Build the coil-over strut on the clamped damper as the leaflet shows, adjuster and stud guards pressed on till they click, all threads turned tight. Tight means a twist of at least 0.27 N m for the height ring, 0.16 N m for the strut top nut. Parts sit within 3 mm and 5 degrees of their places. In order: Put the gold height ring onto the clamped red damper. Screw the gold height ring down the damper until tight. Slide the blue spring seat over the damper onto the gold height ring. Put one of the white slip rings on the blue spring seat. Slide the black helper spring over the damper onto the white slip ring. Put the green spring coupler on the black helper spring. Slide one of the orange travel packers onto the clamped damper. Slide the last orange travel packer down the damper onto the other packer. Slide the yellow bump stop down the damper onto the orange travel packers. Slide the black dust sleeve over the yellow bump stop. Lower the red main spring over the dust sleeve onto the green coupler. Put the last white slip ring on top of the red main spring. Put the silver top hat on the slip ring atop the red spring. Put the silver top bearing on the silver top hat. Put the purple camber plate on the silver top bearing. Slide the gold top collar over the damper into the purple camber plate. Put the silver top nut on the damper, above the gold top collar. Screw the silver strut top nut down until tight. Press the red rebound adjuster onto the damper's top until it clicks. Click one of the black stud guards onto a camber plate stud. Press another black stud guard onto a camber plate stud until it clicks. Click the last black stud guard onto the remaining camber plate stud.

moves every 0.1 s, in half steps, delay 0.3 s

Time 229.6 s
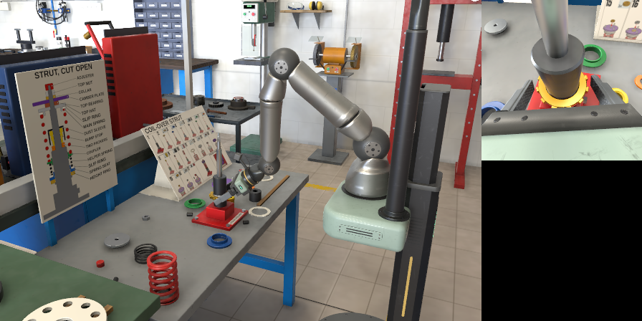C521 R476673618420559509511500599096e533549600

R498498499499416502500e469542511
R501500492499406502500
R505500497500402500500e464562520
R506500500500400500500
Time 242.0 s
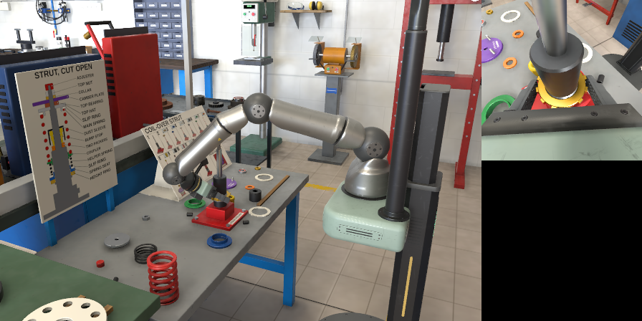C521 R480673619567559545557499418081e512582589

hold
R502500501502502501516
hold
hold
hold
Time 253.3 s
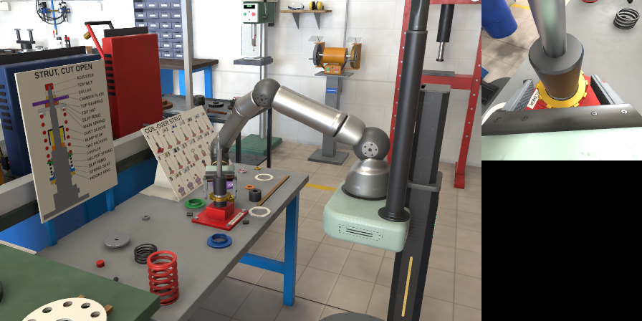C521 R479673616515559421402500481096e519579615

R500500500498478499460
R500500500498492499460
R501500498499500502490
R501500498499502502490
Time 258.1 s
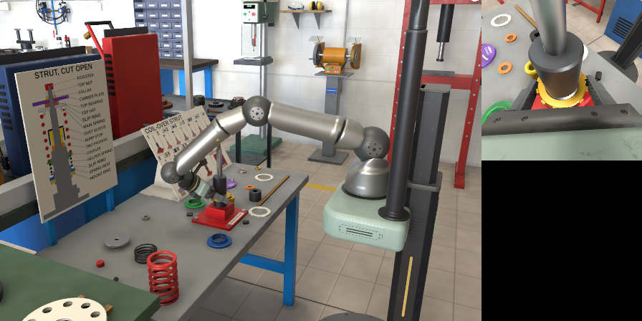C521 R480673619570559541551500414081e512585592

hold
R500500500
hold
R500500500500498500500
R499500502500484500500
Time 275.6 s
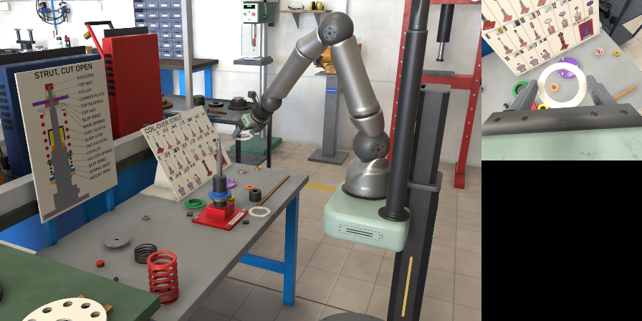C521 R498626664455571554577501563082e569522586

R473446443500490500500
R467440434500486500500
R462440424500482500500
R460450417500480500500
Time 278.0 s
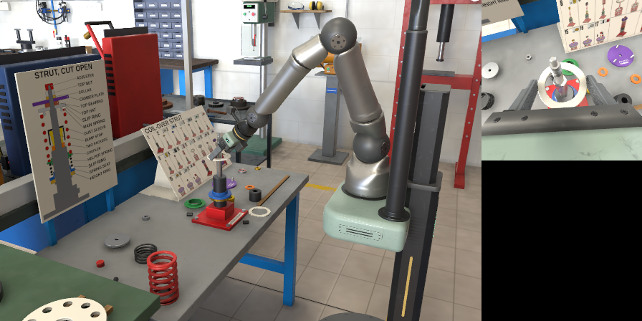C521 R477634619441570540558502581082e567525564

R501586498e430548515
R500568500e444542509
R500548500e460532506
R500530500e476520503
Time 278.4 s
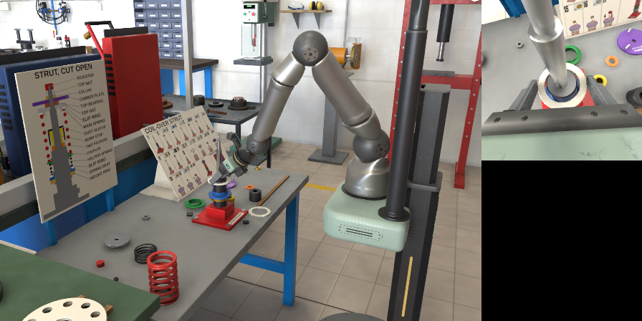C521 R477657618441570540558502581082e548534570

R502514501e489510501
hold
hold
hold
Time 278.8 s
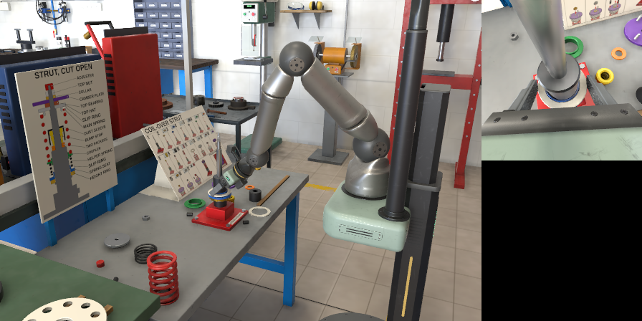C521 R477667618441570540558503581082e539542571

R500500500500500500513
hold
hold
hold
R508498494
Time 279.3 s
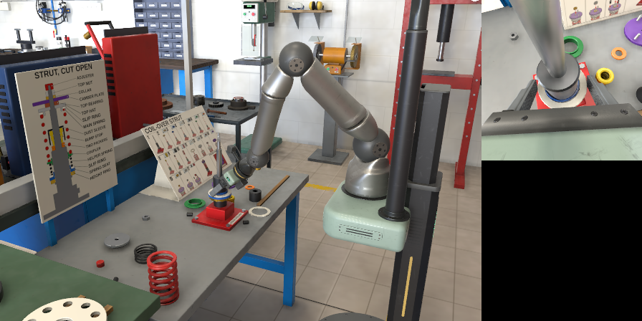C521 R477667618441570540558503582095e538542571

R530490478
R544486456500494500500
R542488430500482500500
R520496412500474500500
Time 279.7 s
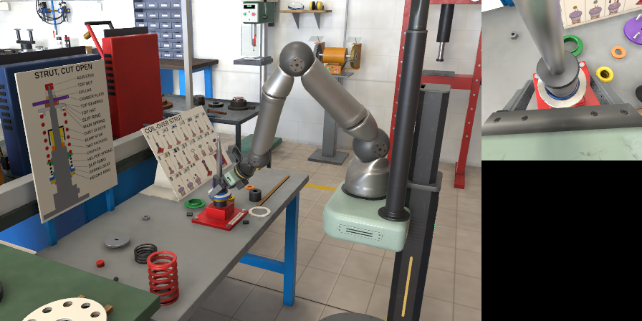C521 R479666617441570540558503581095e539542571

R493508401501468498500
R462516403501466498500
R440518415500466500500
R426520425500470500496
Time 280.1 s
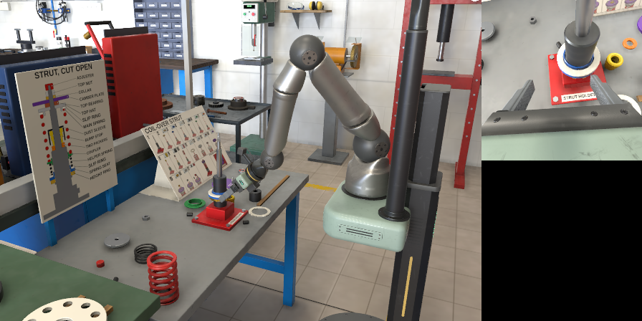C521 R485665598435571528542502591095e546537565

R421520434500474500500
R417520437500476500500
R414518440500476500500
R412518442500478500500
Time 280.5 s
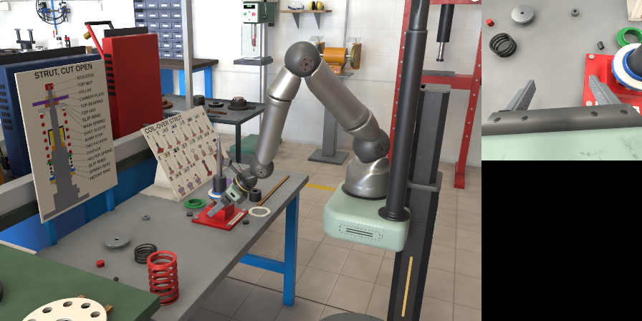C521 R470669580430571513520501598091e540543562

R413518444500480500500
R413518444500480500500
R412518446502480501500
R414518449502480501500
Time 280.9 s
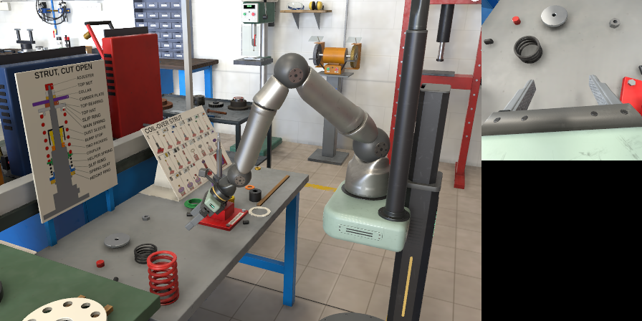C521 R450674567429571502503501600091e532551562

R414518447500482500500
R421516451500484500500
R435514460499486502500
R454510474499490502500
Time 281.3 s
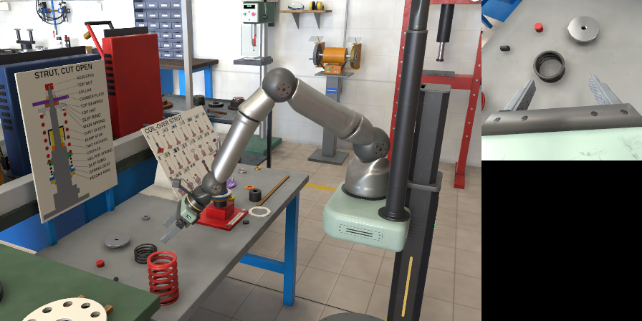C521 R431678554430571492488500599091e524562563

R478504489
hold
hold
hold
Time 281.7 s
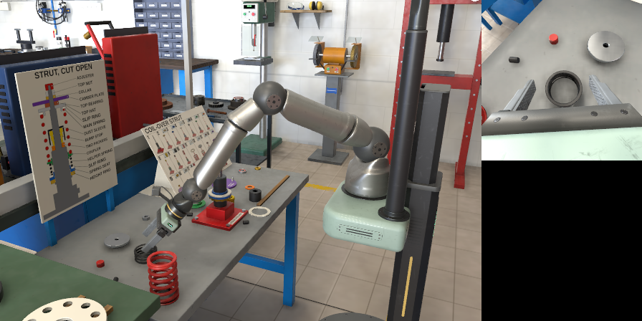C521 R421680548430571487481500598091e519569565

hold
R497526503
R494550506
R494552504
R498536499
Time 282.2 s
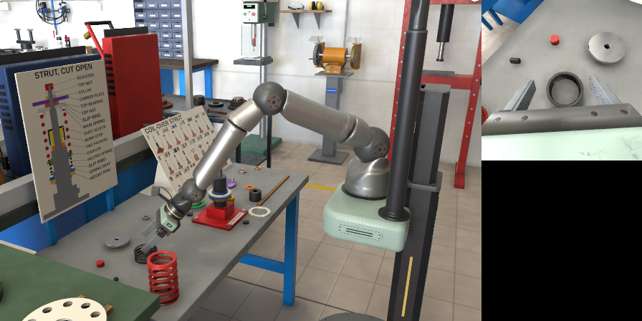C521 R421680548430570487481500598091e518571565

R503522499
R502510501
hold
hold
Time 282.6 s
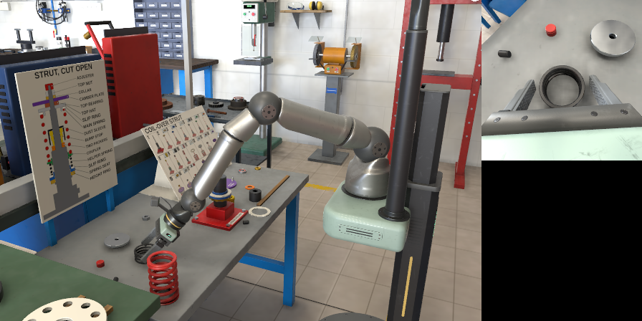C521 R420690549430570487481500598091e516577565

R500500500500500500460
R500500500500500500460
R500500500500500500460
R500500500500500500490
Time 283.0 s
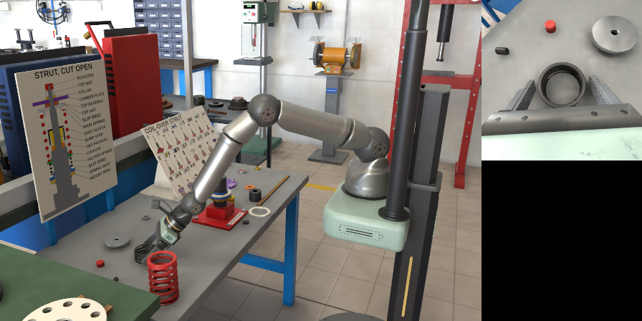C521 R420691549430570487481500598091e516578565

R500496500500500500490
R500476500500500500490
R503452503
R511430516500502500500
R522420528500506500500
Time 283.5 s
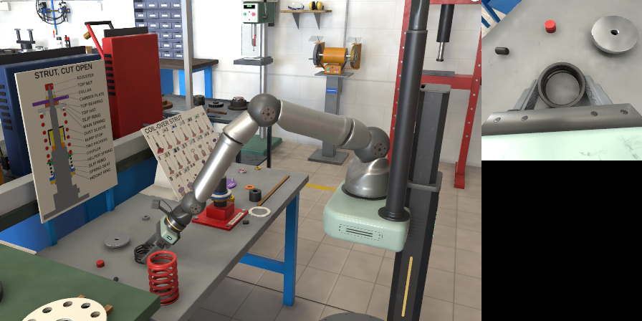C521 R420691549430571487481500598073e516578565

R532416538500508500500
R538418544500508500500
R540418551500508500500
R540420551500508500500
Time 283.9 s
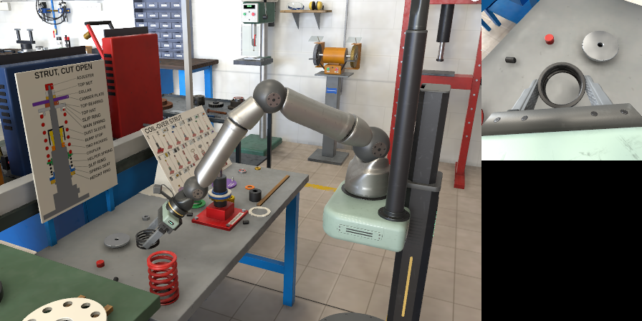C521 R424675553430570489484500599073e523561568

R541420549501508498500
R541420549501510498500
R540420551500510500500
R542422552500510500500
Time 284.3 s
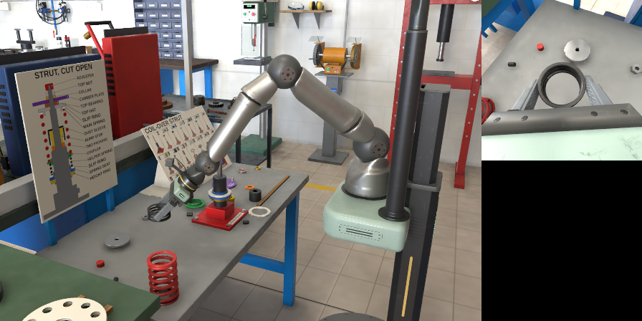C521 R431659563429570492489500599073e532549572

R542420552500510500500
R541420549500512500500
R540422551500512500500
R540420551500512500500
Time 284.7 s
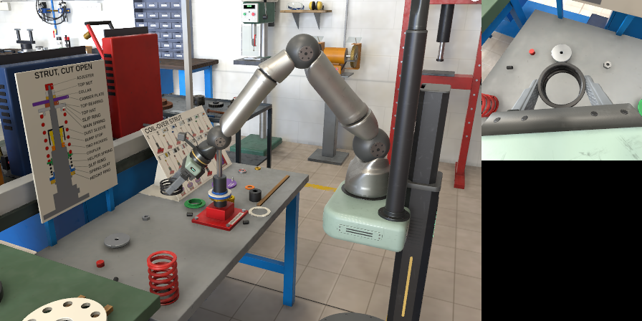C521 R442639576429571498497500600073e550532578

R541420554500512500500
R540420551500512500500
R542422552500512500500
R543424554500512500500
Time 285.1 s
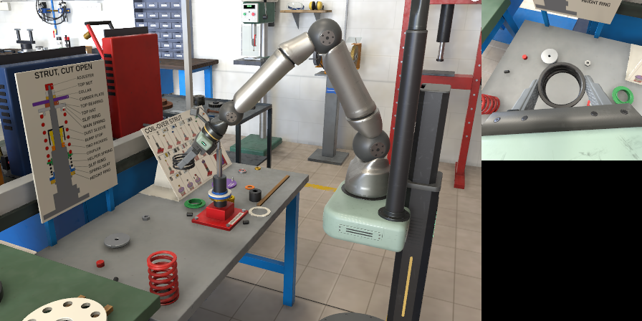C521 R450624586429570504505500600073e562525580

R548434560500514500500
R553446568500516500500
R557466571500516500500
R555484569500512500500
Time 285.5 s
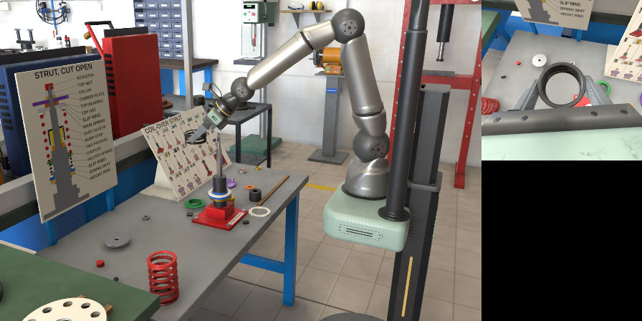C521 R460606597430570510515500599073e578519582

R545498557501506498500
R532502542
R518504523500502500500
hold
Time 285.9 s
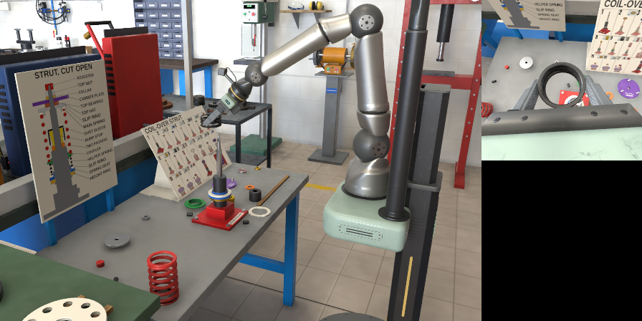C521 R473598614431570518526500597073e593516586

hold
hold
R500524500
R500550500
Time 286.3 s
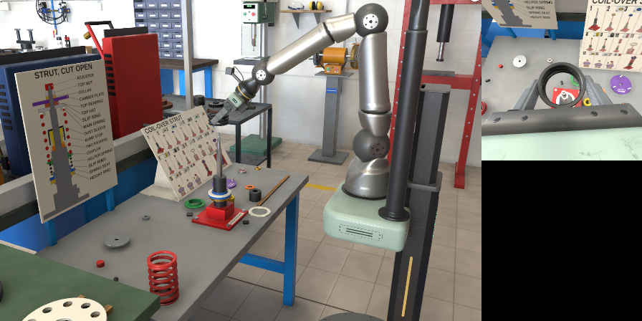C521 R477599618432571519527500596073e594516586

R497560501
R500556500
R500556500
R499564502
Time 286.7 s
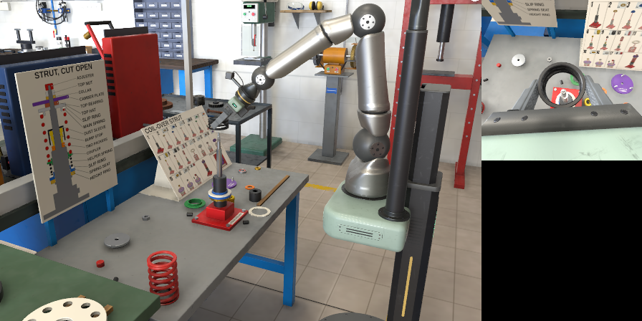C521 R476606618432571519527500596073e589517586

R502582501
R503596499e440522554
R501602498e430530559
R500604500e421538554
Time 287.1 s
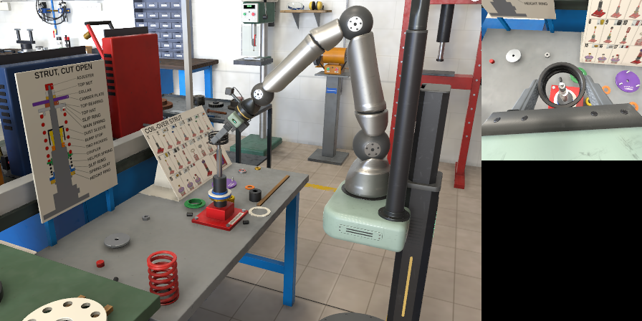C521 R476618619432571519527500596073e583518589

R501604498e417546548
R500598500
R502586501
R503570499
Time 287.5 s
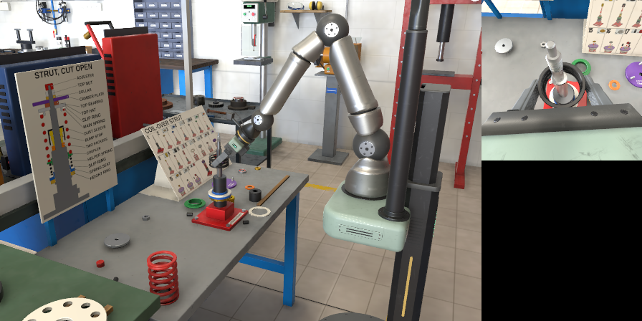C521 R476644618432571519527500596073e562527604

R503550499
R500530500
R500512500
hold
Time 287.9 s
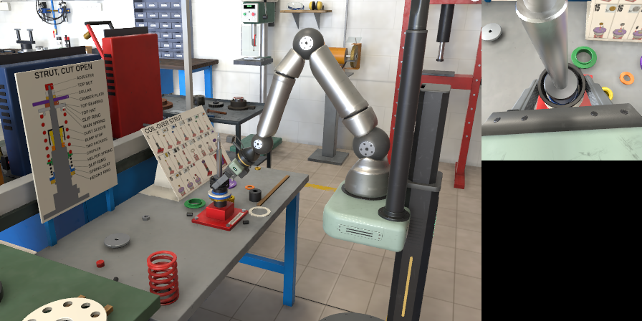C521 R476660618432571519527500596073e551535610

hold
R500502500500500500513
hold
R500500500
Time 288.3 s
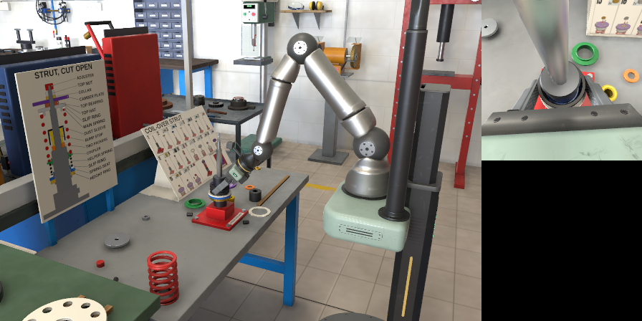C521 R476664618432570519527500596073e548538611

hold
R507490498
R521466494
R539444496500496500500
R554434507500486500500
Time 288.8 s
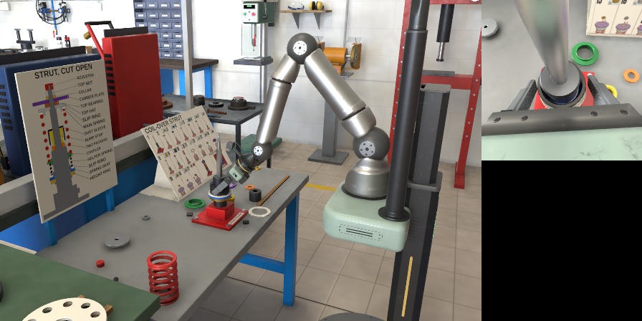C521 R476664618432571519527500596086e549538611

R560442528500478500500
R558468553500476500500
R553492570498476499500
R549508581498476499500
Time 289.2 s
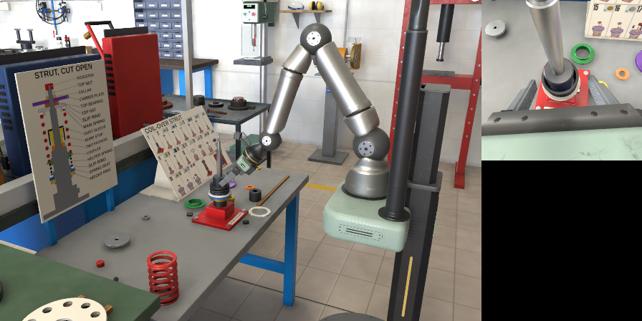C521 R484654618431570516522500598086e561529609

R547516589500478500515
R536524594500480500500
R524530592500482500500
R498534577499480502500e552570603
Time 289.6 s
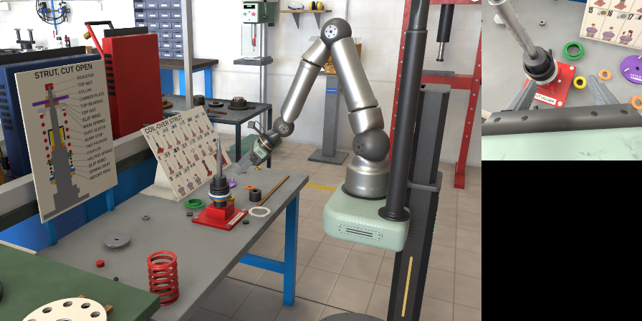C521 R496650633429571503504500600086e578528623

R474538561499476502500e507566576
R449544540502470501500e450554545
R425548509503462499500e408550524
R411546488501458498500e391552511
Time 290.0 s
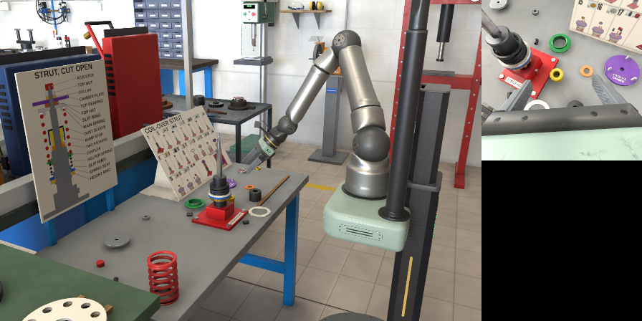C521 R501656652429570492489501599101e592540646

R408542474500458500500
R408538468500460500500
R408538466500462500500
R406536465502466501500
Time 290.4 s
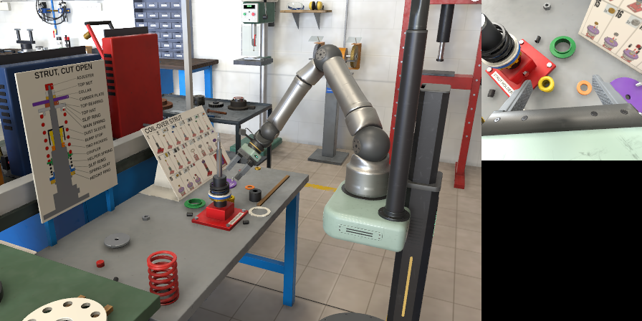C521 R485666656434570473462500592101e575552653

R409534468502470501500
R418532473500476500500e430568483
R433528478500482500500e444562486
R456516486502490501500e466538489
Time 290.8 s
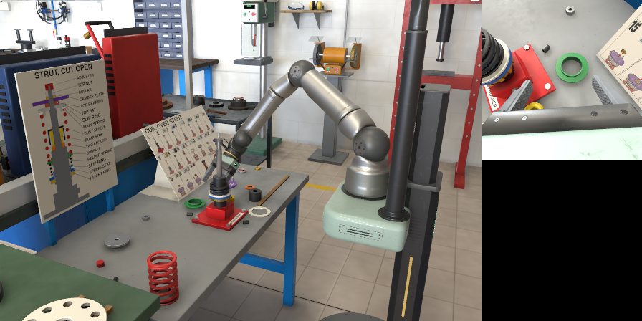C521 R462676647447570453434500575101e547570649

R481506494e489514496
Re496502499
R500500500
hold
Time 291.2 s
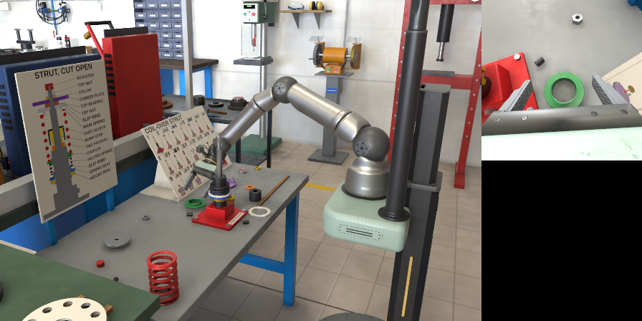C521 R450681643453571447425500567101e539579647

R502514501
R502538501
R502550501
R502544501
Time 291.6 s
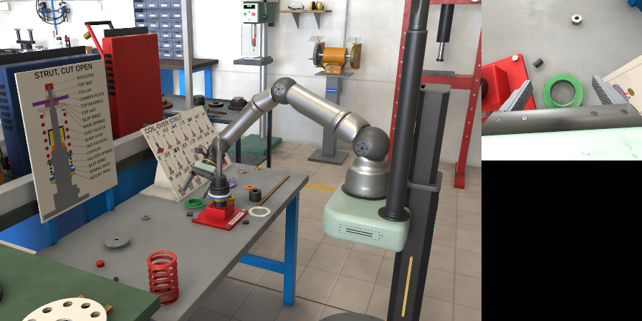C521 R449681643453571448426500567101e539580647

R500528500
R500514500
R500506500
hold
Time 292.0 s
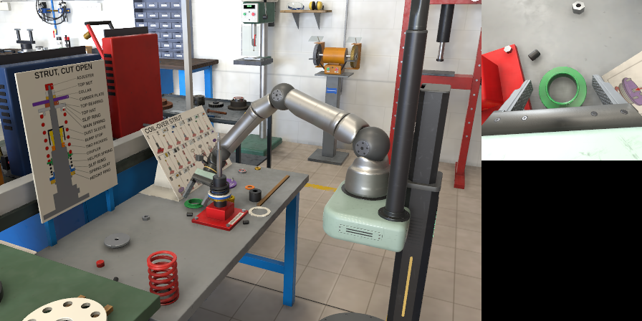C521 R450690643453571448426500567101e537586648

hold
R500500500500498500460
R500500500500498500460
R500500500500500500460
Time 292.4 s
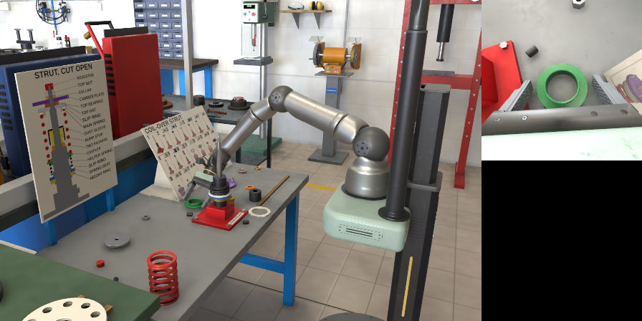C521 R450692643453571448426500567101e537587648

R500500500500500500490
R500496500500500500490
R500476500500500500490e510484503
R500452500500502500500
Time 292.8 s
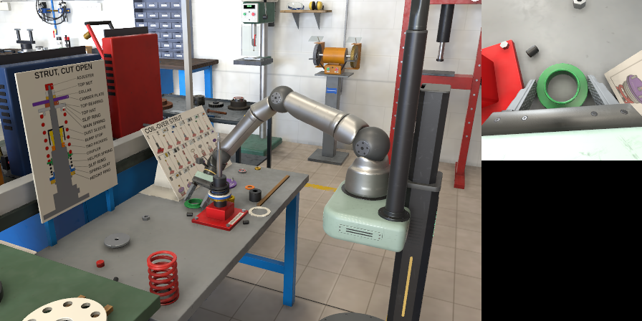C521 R450692643453571447425500566085e537587648

R503430499500506500500
R503414497500508500500
R506404496498514499500
R509402492498518499500e538414479
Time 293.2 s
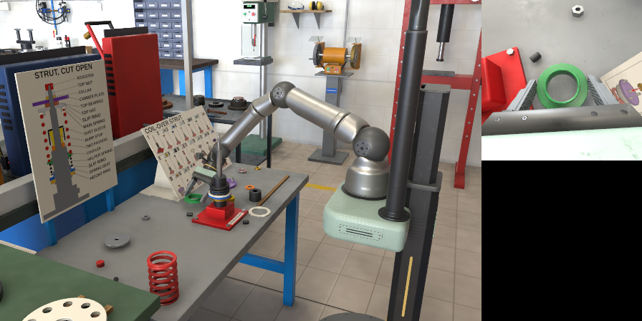C521 R450685643452571448426500567085e538583648

R513402487500520500500e544414476
R513402485500518500500
R514402483500518500500
R516404484500518500500
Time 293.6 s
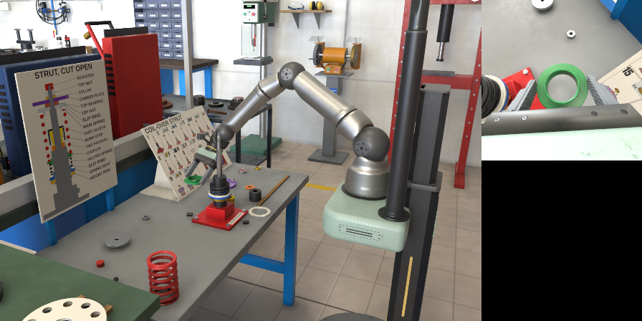C521 R452661641445571455436500577085e547560642

R516404484500520500500
R515404486500520500500e547434448
R516402484500518500500
R516402484500518500500
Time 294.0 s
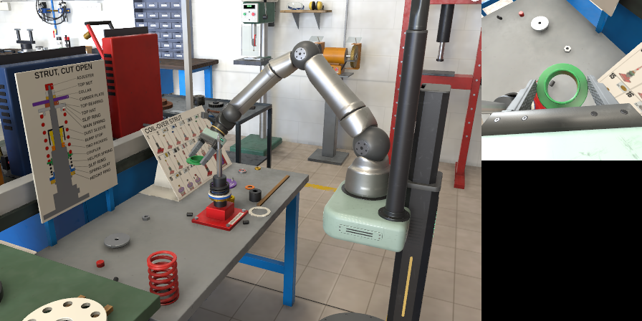C521 R455642638440571463447500585085e554546634

R516404482498518499500
R519406481498518499500
R530416472500518500500
R541428459500516500500
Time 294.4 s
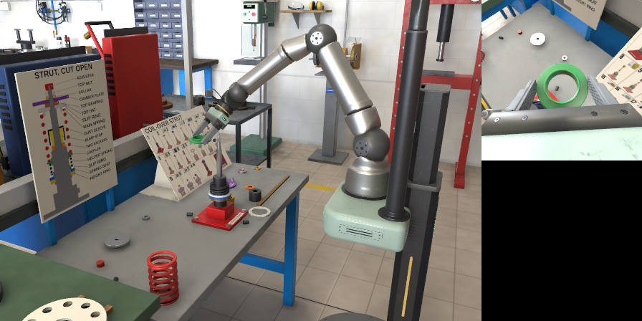C521 R458620635435571472460500592085e565532620

R551452447500510500500
R554478444500506500500
R548496450
R538504462
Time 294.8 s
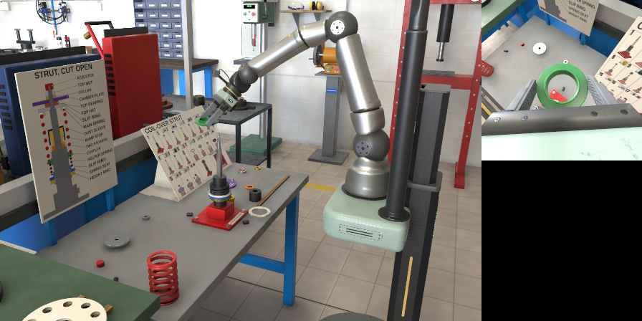C521 R468602626432571481473500596085e581520601

R519504481
R506502494
hold
hold
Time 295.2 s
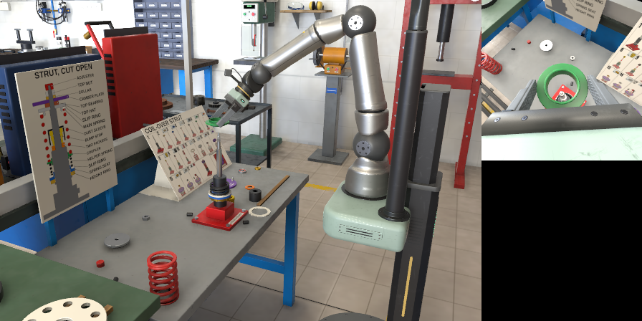C521 R476601618431570482474500597085e588518594

R499524502
R497554501
R497578501
R500592500
